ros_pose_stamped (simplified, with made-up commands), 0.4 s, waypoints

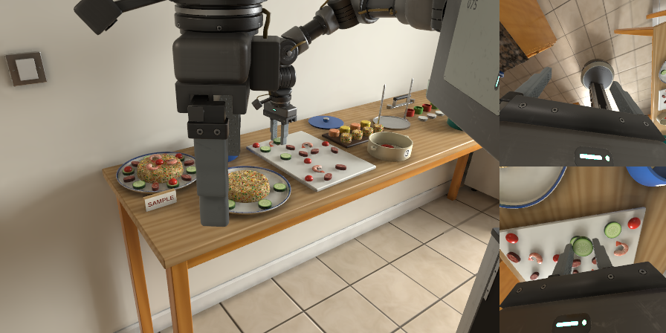R 436 -532 82, 0 0 -100, 67 -74 0, 36. L 514 369 441, 0 0 -100, 0 -100 0, 110. Camera 477 669 604, 4 -89 -46, -100 -5 1
right_pose: {position: {x: 0.4357, y: -0.5323, z: 0.0824}, orientation: {x: -0.933, y: -0.359, z: 0.002, w: 0.000}}
right_gripper: {position: 0.0360}
left_pose: {position: {x: 0.5139, y: 0.3691, z: 0.4413}, orientation: {x: -1.000, y: 0.000, z: 0.000, w: 0.000}}
left_gripper: {position: 0.1100}

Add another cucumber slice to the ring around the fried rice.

right_pose: {position: {x: 0.4875, y: -0.4200, z: 0.0749}, orientation: {x: -0.862, y: -0.506, z: 0.001, w: 0.002}}
right_gripper: {position: 0.0344}
left_pose: {position: {x: 0.5142, y: 0.3694, z: 0.4410}, orientation: {x: -1.000, y: 0.000, z: 0.000, w: 0.000}}
